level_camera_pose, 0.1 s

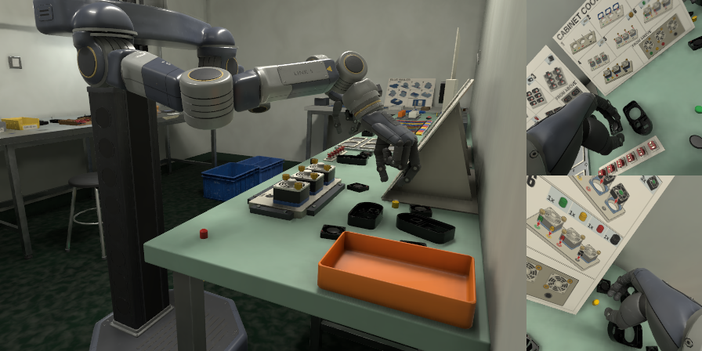R 270 198 732, -1 100 0, 79 1 -61, 20, tips 15 29 125, 24 64 126, 7 64 126, -10 40 66, -21 39 59. L 273 166 1204, 0 100 -1, -88 0 48, 24, tips 15 -27 124, 23 -66 125, 6 -67 126, -10 -40 66, -22 -39 59. Base. Camera 267, 0 26 97, 100 0 0
R568550433499600500579501439020t500500500i500500500m500500500r500500500l500500500 L568542551500600499412500548024t500500500i500500500m500500500r500500500l500500500 B500500500

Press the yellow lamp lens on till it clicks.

R570551434500600500579500439020 L569542552500600500412500547024t501499500r500500499l500500499
